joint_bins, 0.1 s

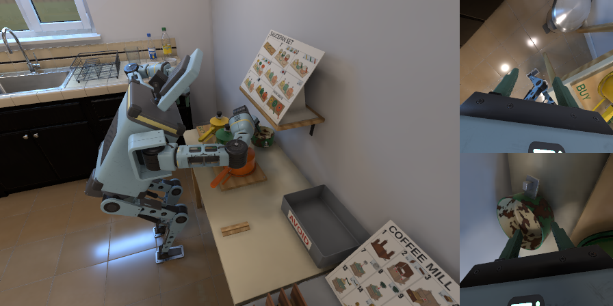R joints 125 21 -85 92 -117 75 143, 644 -27 839, 50 18 -85, -79 -29 -53, 59. L joints 84 110 -35 137 111 -91 -105, 299 424 885, -1 0 -100, 66 -75 -1, 70. Torso joints 259. Base. Camera 145 -1073 1602, 24 75 -62, 95 -32 -1

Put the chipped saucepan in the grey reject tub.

129 121 129 114 141 136 117 109 128 128 128 128 128 128 128 163 128 128 128 128
